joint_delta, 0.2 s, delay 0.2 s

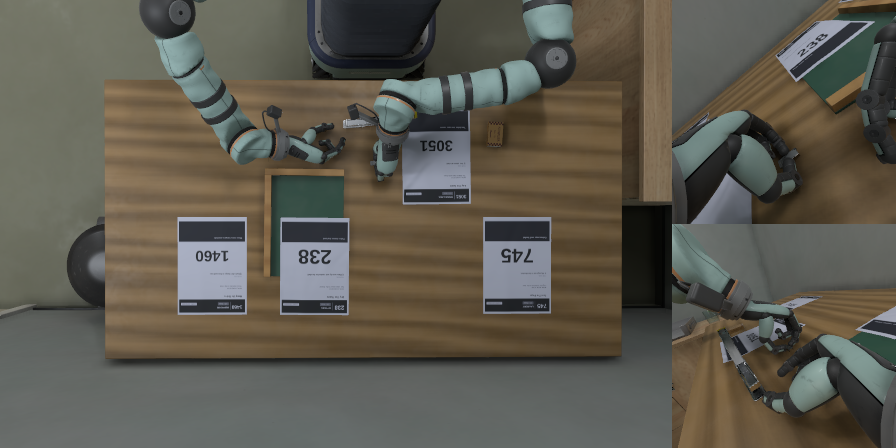R joints 112 65 -127 90 11 56 110, 525 -126 23, -55 67 -50, 77 63 0, 13, tips 13 21 104, 13 58 105, 5 37 62. L joints 99 32 -78 94 78 -95 127, 587 -36 -3, 2 -14 -99, -99 -13 0, 1, tips 15 -28 90, 16 -46 91, 5 -37 59. Torso joints 139. Base. Camera 707 -149 1313, 1 2 -100, 0 100 2

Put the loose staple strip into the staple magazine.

R500500500500500500500501i500500500m500500500 L504502503501507496500499t500497499i500503498m500500497 B500500500
